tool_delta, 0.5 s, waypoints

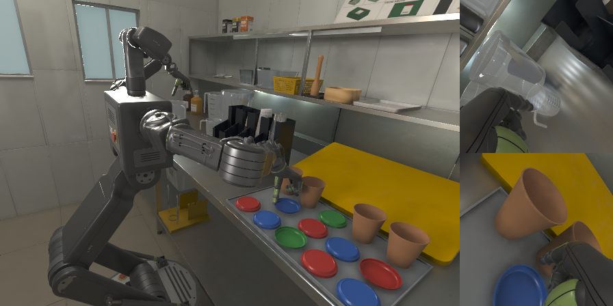R 239 465 785, 10 99 -14, 83 -1 56, 71, tips 15 -12 123, 15 105 124, 6 43 74, -10 40 66, -21 39 59. L -267 205 1473, -8 98 16, -88 1 -48, 72, tips 15 12 123, 15 -106 124, 6 -43 74, -10 -40 66, -21 -39 60. Base. Camera 512, 2 36 93, 100 -6 0

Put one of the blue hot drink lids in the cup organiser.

R493500501497501480499t499500500i500500501m500500500r500499500l500500500 L500500500501500500499t500500500i500500500m500500500r500500500l500500500 B500500500
